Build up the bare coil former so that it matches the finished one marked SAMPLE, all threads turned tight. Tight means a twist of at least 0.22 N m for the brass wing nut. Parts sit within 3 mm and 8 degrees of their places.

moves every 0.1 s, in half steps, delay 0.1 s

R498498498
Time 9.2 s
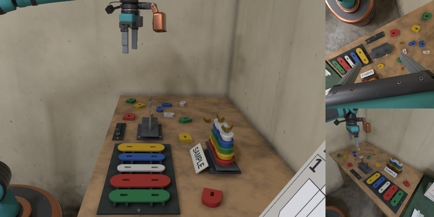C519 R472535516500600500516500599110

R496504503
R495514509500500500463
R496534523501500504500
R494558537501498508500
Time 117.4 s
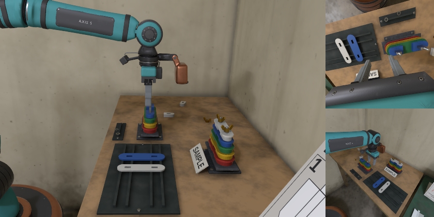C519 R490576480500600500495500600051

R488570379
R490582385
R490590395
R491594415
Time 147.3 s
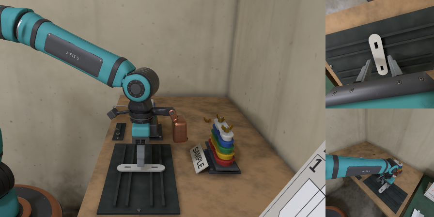C519 R489605437500600500495500600044

R500528500
R498528500
R498524500
R498516500
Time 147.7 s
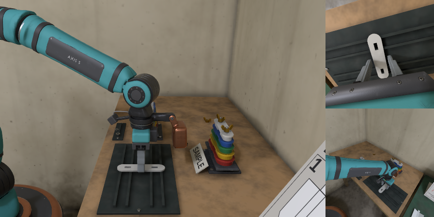C519 R489610436500600500495500600044

hold
hold
R498498502500502500478
hold
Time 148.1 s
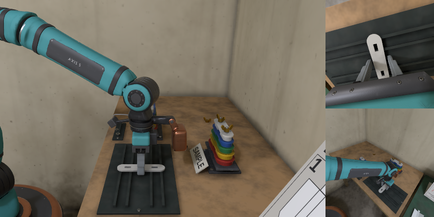C519 R489611436500600500495500600038

hold
hold
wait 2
R498484500
R500466502500496500500
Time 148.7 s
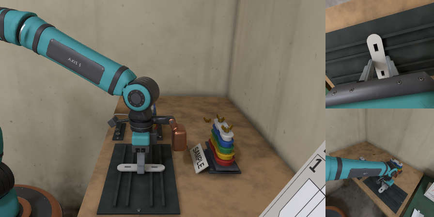C519 R489611437500600500496500600034

R499442512500486500500
R499424524500474500500
R499408548500456500500
R501400570500440500500
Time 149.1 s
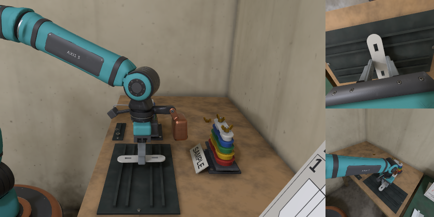C519 R489601440500600500484500599034

R500402595500428500500
R502408614500422500500
R502418627502420501500
R502426635502418501500
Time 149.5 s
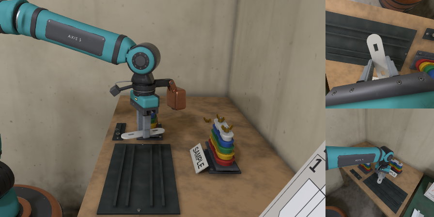C519 R489586456500600499446501584034

R502436640502418501500
R503444642502418501500
R505452646503418500500
R502458647503418500500
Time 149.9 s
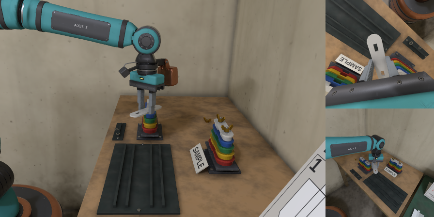C519 R490577478500600499414501552034

R503468648503420501500
R503476642502422499500
R502490628502432499500
R503502608502446500500
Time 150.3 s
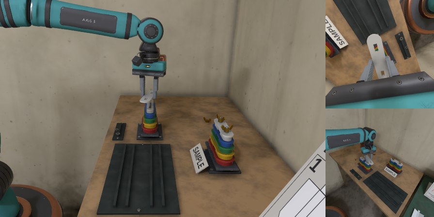C519 R491572500500600500401501511034

R501514578502464500500
R500524550
R498524528500490500500
R498518512
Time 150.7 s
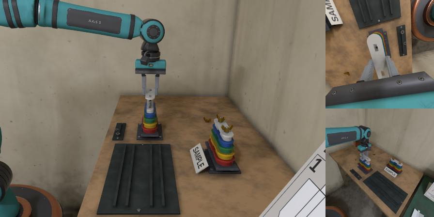C519 R491575510500600500400500496034

hold
hold
hold
hold
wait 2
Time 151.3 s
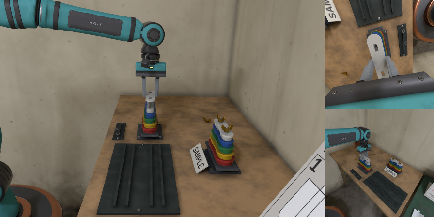C519 R491577511500600500400500495034

R498498496
hold
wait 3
R498504500
R498514500
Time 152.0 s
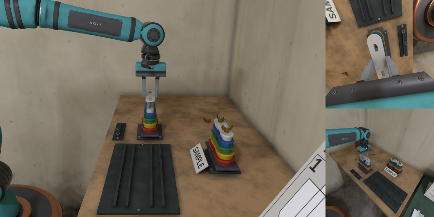C519 R491577511500600500400500495034

R498524500
R498530498
R496532498
R496530498
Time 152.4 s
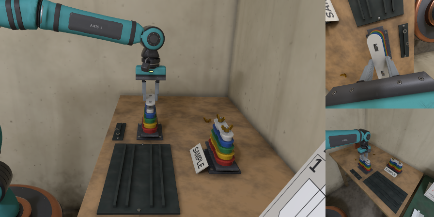C519 R491582511500600500400500495034

R498520500
hold
hold
hold
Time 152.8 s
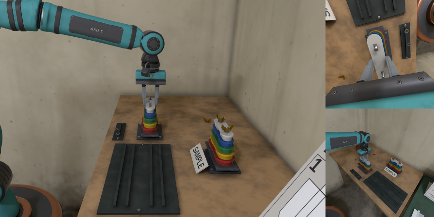C519 R491585511500600500400500495034

hold
R498498498500500500510
hold
hold
hold
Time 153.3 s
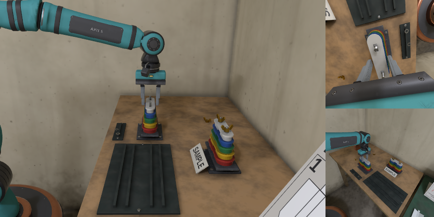C519 R491585511500600500400500495044

R498490498
R496478498
R490458496
R480438491
R461440482
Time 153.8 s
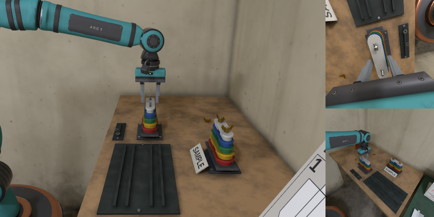C519 R491581511500600500400500495044

R437462469
R416502460500500500482
R404542453
R402574453
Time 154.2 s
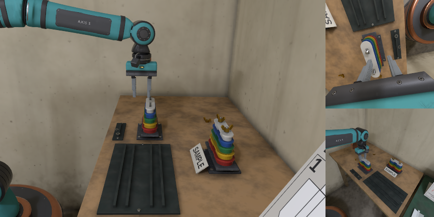C519 R481577506500600500400500495031

R406596453
R416604460
R428606466
R445594475
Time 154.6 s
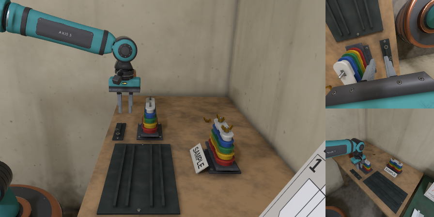C519 R467592499500600500400500495026

R465574484
R480550491
R490530495
R496516498
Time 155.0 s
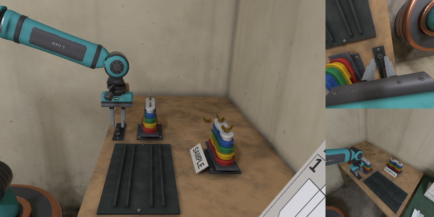C519 R462604497500600500400500495026

hold
hold
hold
hold
R498510502
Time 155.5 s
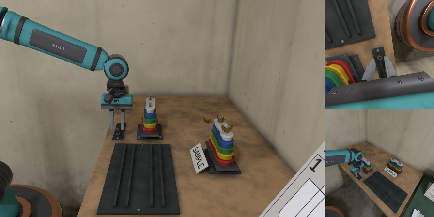C519 R462605497500600500400500495026

R498520502
R498528502
R498528500
R498520500
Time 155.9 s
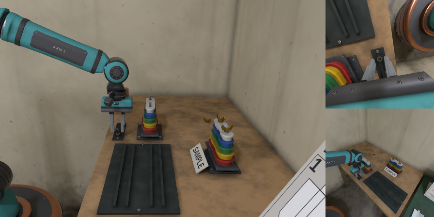C519 R462609497500600500400500495026

R498512500
hold
hold
hold
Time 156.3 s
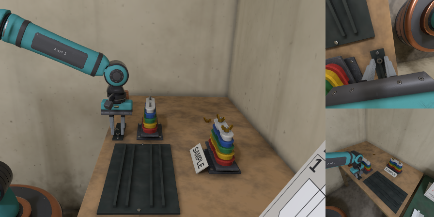C519 R462611497500600500400500495026

R498498498502500500481
hold
hold
R498498500
hold
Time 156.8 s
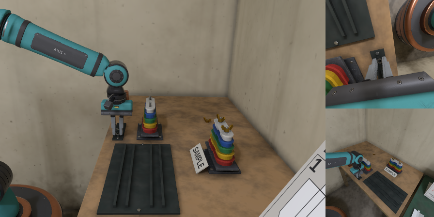C519 R461611497500600501400500495015

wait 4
R500498502
hold
hold
R498498500
hold
hold
R498486500
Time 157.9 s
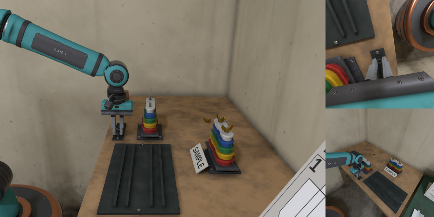C519 R462611497500600501400500495015

R500472500
R508444500
R520420501
R540398504
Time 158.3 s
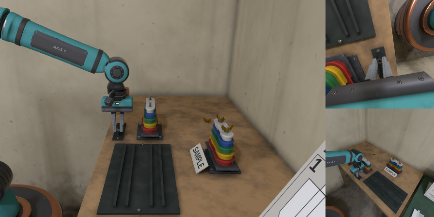C519 R462606497500600501400500495015

R556388507
R572388510
R582390510
R589398512
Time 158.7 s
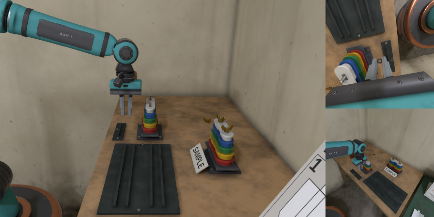C519 R473587499500600501400500495015

R593406513
R587430512
R578456510
R556486507
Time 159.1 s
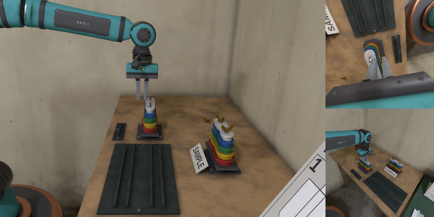C519 R487575501500600501400500495015

R534506504
R514514501
R504512500
hold
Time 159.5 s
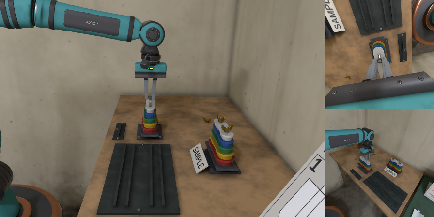C519 R492576501500600501400500495015

hold
hold
hold
R498506498
R498514498
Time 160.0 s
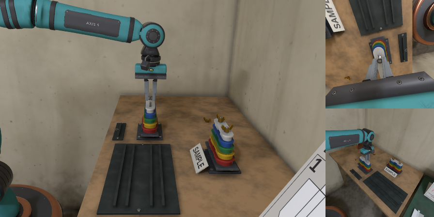C519 R492577501500600501400500495015

R498522498
R498524498
R498524500
R498520500
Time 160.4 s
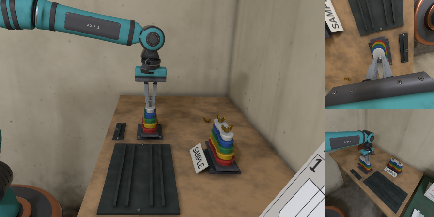C519 R492580501500600501400500495015

R498514500
hold
hold
hold
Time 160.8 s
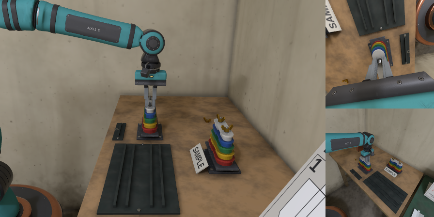C519 R492583501500600501400500495015

R498500498498502500510
hold
R498498498500500500500
hold
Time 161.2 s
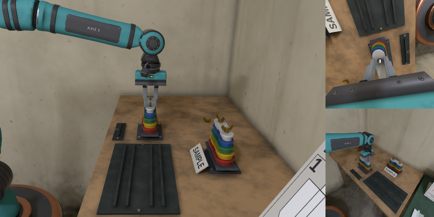C519 R492583501500600500400500496024

R498492500
R498482500500498500500
R496464500500492500500
R494446500500480500500
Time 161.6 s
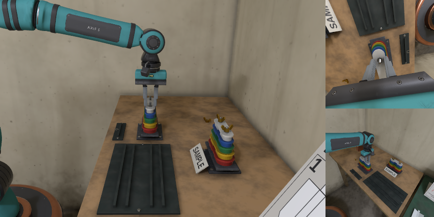C519 R492582501500600500400500495025

R488430501500464500500
R477420506500448500500
R460430511500440500500
R441454516500436500500
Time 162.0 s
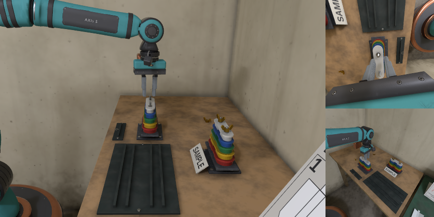C519 R489570502500600500404500470025

R425492521500430500506
R415532523500424500500
R413560524500418500500
R414582524500414500500
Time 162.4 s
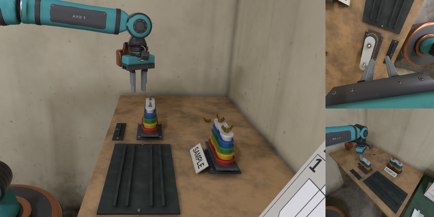C519 R479571505500600500420500440031

R421594522500412500493
R425600522500410500500
R432600519501412502500
R441598516501418502500
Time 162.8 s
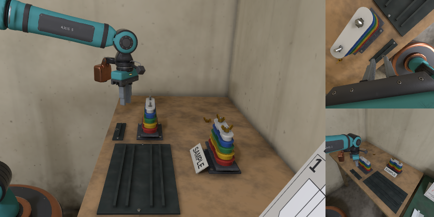C519 R466586509500600500458500409024

R449590513501428502500
R461580510500440500500
R473564506500456500500
R482550503500474500500
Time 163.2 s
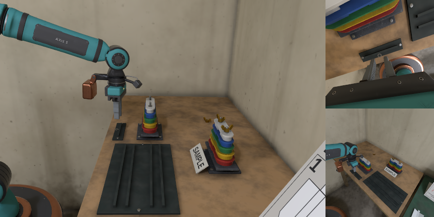C519 R459600511500600500496500400024

R488538502500486500500
R494524502
R496514500
hold
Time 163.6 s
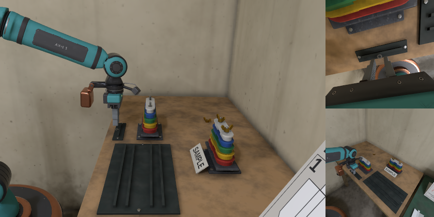C519 R457607512500600500505500400024

hold
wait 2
R498504500
R500512500
R500520500
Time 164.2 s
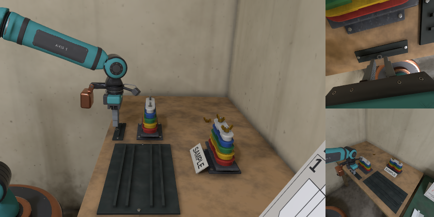C519 R457608512500600500505500400024

R500524500
R498522500
R498518500
R498512500
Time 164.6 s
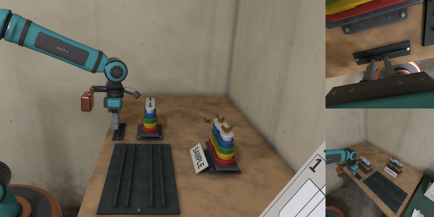C519 R458611512500600500505500400024

hold
R498502498
R498500498500500500483
hold
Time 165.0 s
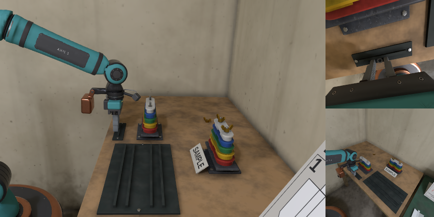C519 R458612512500600500505500400022

hold
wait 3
R498488500
R500470500500502500500
R506440502500504500500
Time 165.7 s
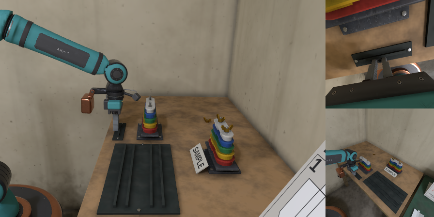C519 R458611512500600500505500400015

R518412505500508500500
R538392512500514500500
R558382516500520500500
R574384521500522500500
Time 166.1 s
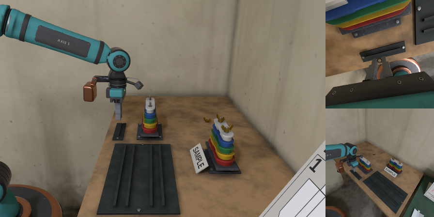C519 R461599513500600500500500400015

R586388524500524500500
R595394527500524500500
R603404530500524500500
R600426529500520498500
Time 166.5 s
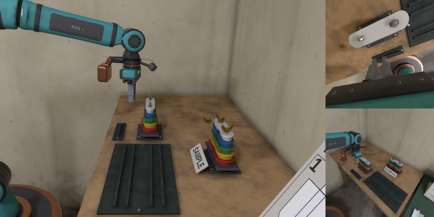C519 R477579517499600500485500401015

R591450527500518498500
R567480521
R541504512
R520514506
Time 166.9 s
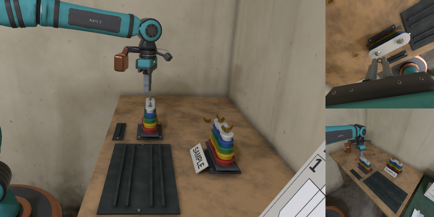C519 R489574521500600500478500402015

R506512501502502500500
R500506500
hold
R498500499500500500500
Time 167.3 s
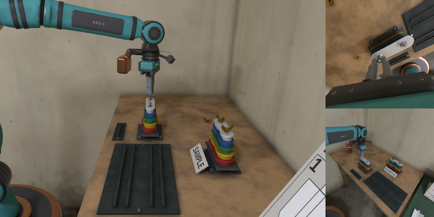C519 R491576521500600500477500403015

hold
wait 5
R497502497
R497510497
R498516499
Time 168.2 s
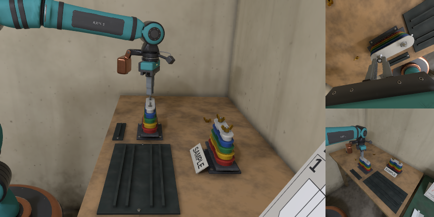C519 R491577521500600500477500403015

R500518498
R500518498
R498518499
R498518499
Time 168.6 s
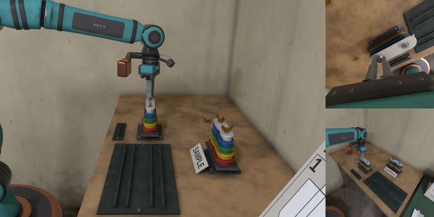C519 R491581521500600500477500403015

R498514499
R498510499
hold
hold
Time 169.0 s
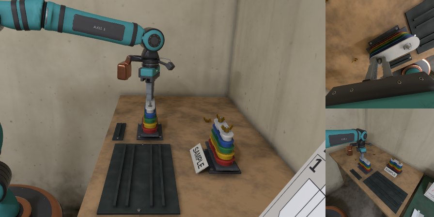C519 R491583521500600500477500403015

hold
R498498499500500500510
hold
hold
hold
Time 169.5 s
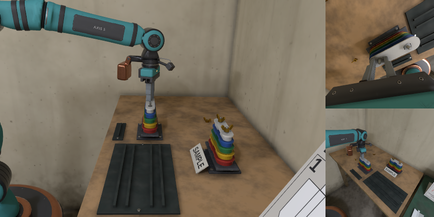C519 R491583521500600500477500403025

R498496499
R498486499
R500472498
R506446501500502498500
R517426504500506500500
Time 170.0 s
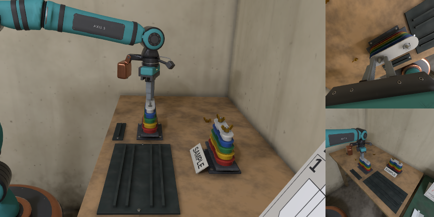C519 R491580521500600500477500403025

R545426516500510500500
R575444527500514500500
R603476537500518500500
R618502541500522500500
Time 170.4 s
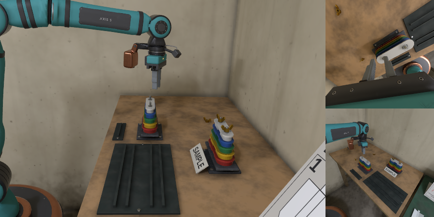C519 R501570525500600500470500405025

R622526544500522500500
R623542542499522498500
R621552542501522497500
R619560541501524497500
